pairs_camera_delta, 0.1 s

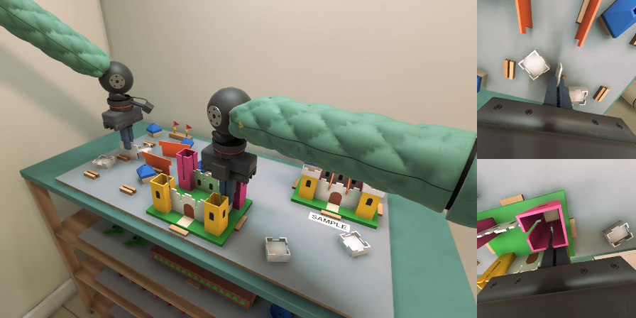R -26 90 568, -5 86 51, 89 27 -36, 2. L -351 -45 788, -5 86 50, -38 45 -81, 2. Base. Camera 441, 5 -86 -51

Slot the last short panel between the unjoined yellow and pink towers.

R: position x=+0 y=-4 z=-2 rotation rx=-0.1 ry=-0.1 rz=+0.0 grip=+11 | L: position x=+0 y=-4 z=-3 grip=-2 | base forward=+0 left=+0 turn_left=+0.0
